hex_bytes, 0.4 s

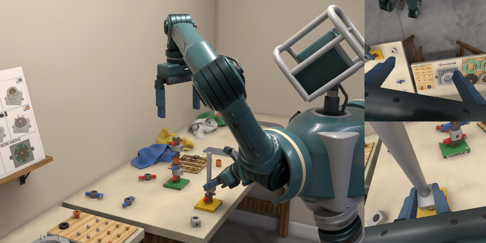R 96 698 1505, -74 56 36, 44 2 90, 27. L -8 297 1108, 0 100 0, -75 0 -67, 110. Base. Camera 1605, 0 29 96, 100 0 0

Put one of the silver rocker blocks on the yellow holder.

78F80284C7E68097F6A44800800800800800800000800800800
